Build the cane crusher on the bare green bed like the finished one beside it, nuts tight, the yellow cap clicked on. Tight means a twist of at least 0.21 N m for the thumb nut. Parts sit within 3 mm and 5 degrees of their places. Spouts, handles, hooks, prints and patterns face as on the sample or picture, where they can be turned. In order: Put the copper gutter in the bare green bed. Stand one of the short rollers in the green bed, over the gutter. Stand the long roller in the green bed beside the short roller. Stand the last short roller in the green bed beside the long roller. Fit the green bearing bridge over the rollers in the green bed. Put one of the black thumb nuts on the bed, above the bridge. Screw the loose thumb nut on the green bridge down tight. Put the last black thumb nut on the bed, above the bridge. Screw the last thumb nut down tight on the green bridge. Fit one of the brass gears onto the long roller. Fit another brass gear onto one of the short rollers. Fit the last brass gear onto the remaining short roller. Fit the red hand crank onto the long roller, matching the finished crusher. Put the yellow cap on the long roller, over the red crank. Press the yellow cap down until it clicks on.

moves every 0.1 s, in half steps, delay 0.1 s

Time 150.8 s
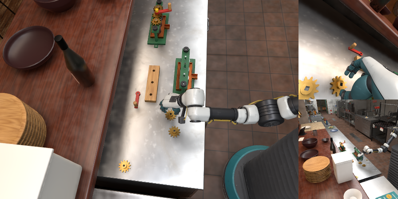C564 R499757357500600500409500541037t515521625i523572625m506573625r490540566l478539559e599724336

hold
hold
R502502498
R502508498
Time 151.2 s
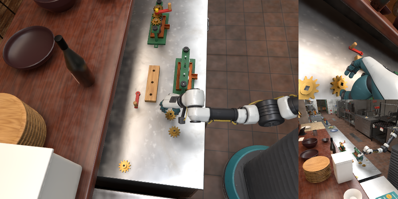C564 R499757357500600500409500541037t515521625i523572625m506573625r490540566l478539559e599724336

R504518498
R504524500
R502522500
R502514498
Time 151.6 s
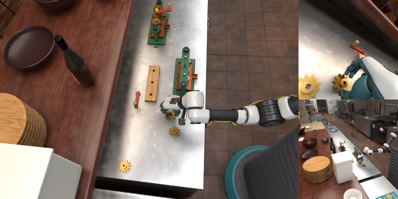C564 R499762357500600500409500541037t515521625i523572625m506573625r490540566l478539559e600725336

R502504498
hold
hold
Rt500506500i500495500m500496500
hold
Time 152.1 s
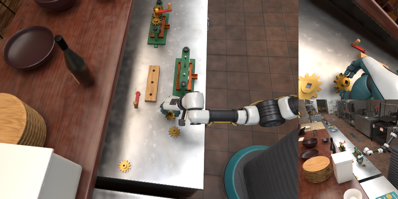C564 R499763357500600500409500541036t515521625i523572625m506573625r490540566l478539559e600725336

Rt500505500i500495500m500496500
Rt500505500i500495500m500496500
Rt500504500i500495500m500496500
Rt500505500i500495500m500496500
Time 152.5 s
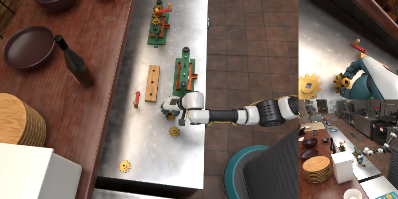C564 R499763357500600500409500541023t515528625i523565625m506567625r490540566l478539559e600725336

Rt500499500i500495500m500496500
Ri500499500m500496501
Rm500495500
Ri500501500m500495500
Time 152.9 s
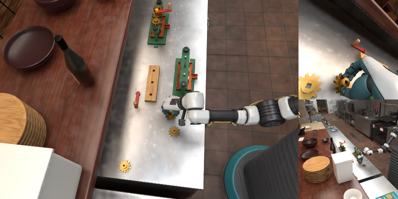C564 R499763357500600500409500541020t515527625i524563626m506562626r490540566l478539559e600725336

Rt500505499i500497499m500498499
Rt501514496i499493498m500496497r500500498l500500498
Rt501516496i499492498m500495497r500500497l501500497
Rt501517495m500494497r500500497
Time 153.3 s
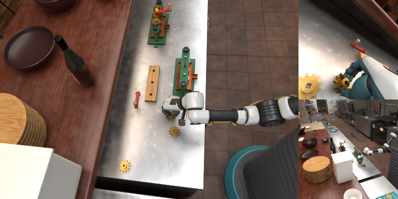C564 R499763357500600500409500541017t515529624i524562625m506560625r490540565l478539558e600725336

Ri499492497m500493497r500500497l501501497
Rt502516495i498491497r500500497
Rt502517495r500500497l500500498
Rm499492497r500500497l500500498
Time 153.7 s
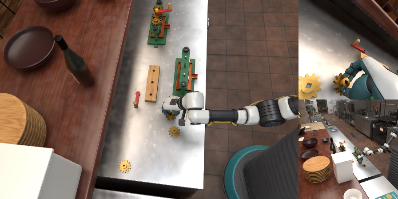C564 R499763357500600500409500541016t515530624i524561625m507560625r490540561l479540555e600725336

R502492498t502518495l500500498
R502482498i499490497r500501497l500501498
R500464498t502518494l500501498
R500444498t503520493i498489496m500491496
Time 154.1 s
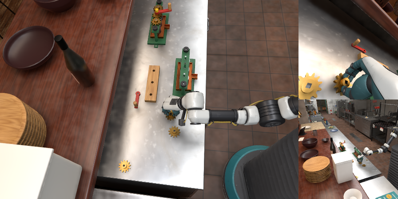C564 R499762357500600500409500541016t515530624i524562625m506560625r490541558l479540552e600725336

R502420498t503521493i498488496r499501499l500501499
R502402500t503522493m500490496
R502388500r499501499
R502384502r500501499
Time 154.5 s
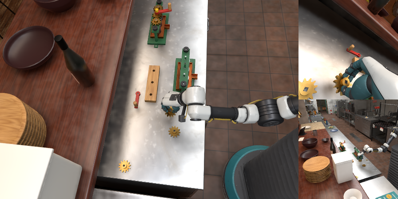C564 R499743357500600500409500541015t515531624i525562625m506560625r490542557l478542551e596721336

R510390515
R518398536500496500500
R527418562500490500500
R535444583500486500500
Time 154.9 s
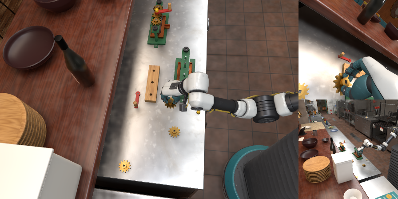C564 R501726362500600500408500539015t515531624i525562625m506560625r490542556l478542551e592716342

R540468596500486500500
R543480602500486500500
R543486602500486500500
R543490602500484500500
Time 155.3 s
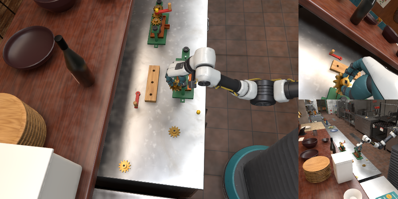C564 R508720381500600500405500530015t515531624i525562625m506560625r490542556l478542551e598716363

R543492602500484502500
R541492600500486502500
R538496591500488502500
R532504575500490500500i497487495r500501499
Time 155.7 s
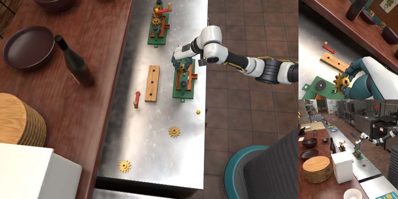C564 R516720402499600501402499520015t515531624i525562625m506560625r490542556l478542551e610710385

R523510550500492500500
R512514523
R505512506
hold
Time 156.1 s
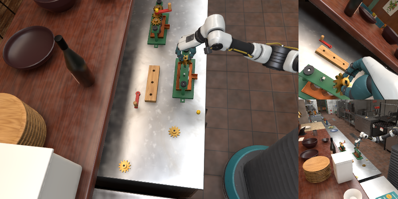C564 R520723411499600500401499515015t515530624i524561625m506560625r490543556l478542551e615708391

hold
hold
R504500498500498502500
R504506498
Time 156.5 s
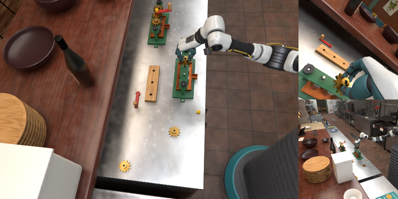C564 R520724411499600500401499515015t515530624i524561625m506560625r490543556l478542551e616708391

R502508498
R502510498
R502512498
R502512498
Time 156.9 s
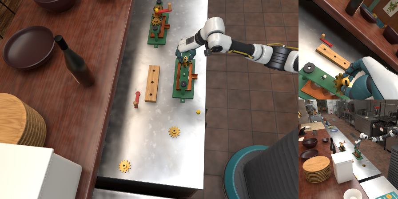C564 R520727411498600500401498515015t515530624i524561625m506560625r490543556l478542551e617709391

R502506498
hold
hold
hold
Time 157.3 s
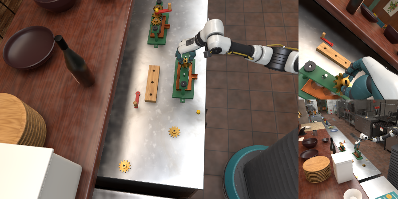C564 R520728411498600500401498515015t515530624i524561625m506560625r490543556l478542551e617710391

R502502496
R502512496500500502500
R504522496t504522492m499491496
R504526498
R502524498
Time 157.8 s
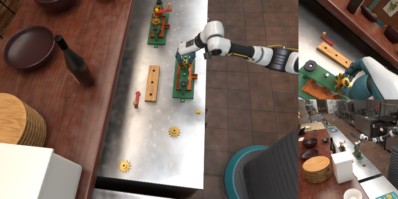C564 R520732411498600500401498515015t515530624i524561625m506560625r490543556l478542551e619712390

R502520498
R502510498
hold
hold
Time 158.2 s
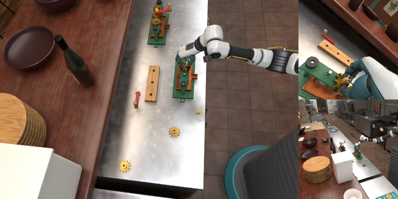C564 R520736411498600500401498515015t516531624i524562625m506560625r490543556l478542551e619713390

Rt502516495i498490497m500493497
Rt501506499i499496499m500498499
Rt500499500i500501500m500501500
Rt500497500i500503500m500503500
Rt500495500i500505500m500505500
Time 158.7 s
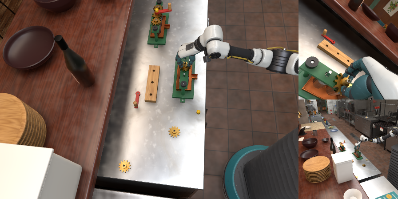C564 R520736411498600500401498515018t516529625i525563626m506561625r490543556l478542551e619713389

Rt500493500i499507500m500510500r500498504l500498504
Rt500496500i499505500m500507500l500499503
Rr500498507l501498506
hold
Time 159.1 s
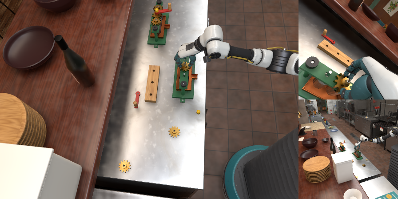C564 R520736411498600500401497515032t515523624i524570626m506570625r490541559l478540554e619713389

Rr500500504l500500503
Rr500500502l500500502
Rt500501500r500500502l500500502
Rr500500502
hold
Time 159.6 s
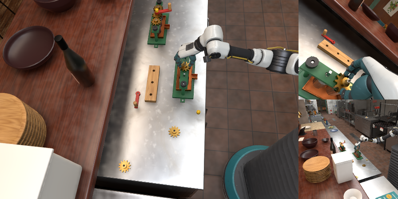C564 R520736411498600500401498515031t515524624i524570626m506570625r490540566l478539559e619713390

R502490498
R502482498
R501470488500500502500t500497500i500502500m501502500
R497464468501498506500
R491466439501494514500
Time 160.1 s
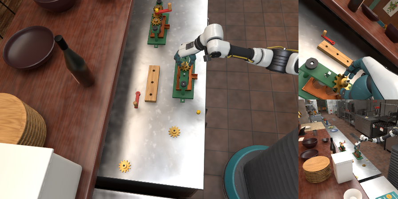C564 R520733410497600500401497515034t515523624i524571626m506571625r490540566l478539560e619712390

R486478409502492522500m500501500
R482486387501490526500
R479488382501490526500
R477490382502488520500
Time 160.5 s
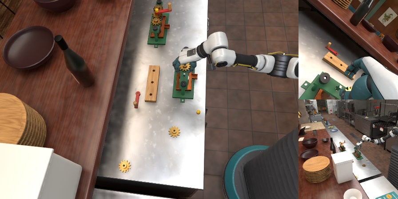C564 R516729392482598501402482509036t515521624i524572626m507572625r490540566l478539560e620721381

R477494382501488512500
R475496380500488504500
R473498382502490496500
R471500382503490488500
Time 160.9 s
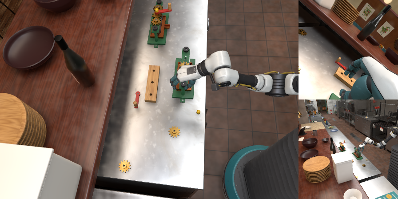C564 R511728369475597500403475501036t515521624i524572626m507572625r490540566l478539560e612729359

R471504382502490480500
R472516384501488474500
R474536392501490474500
R481560412502492478500
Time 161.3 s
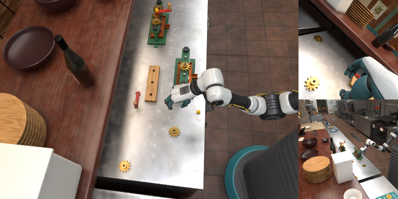C564 R505731346489599500401489494036t515521624i524572626m507572625r490540566l478539560e600725336

R487586435500494484500
R492594463499496490500
R498590482
R501566494
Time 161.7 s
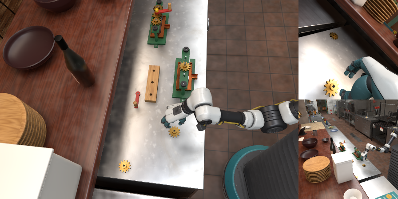C564 R502748335500600500400500490036t515521624i524572626m507572625r490540566l478539560e601725329

R504544498
R504524498
R502508498
hold
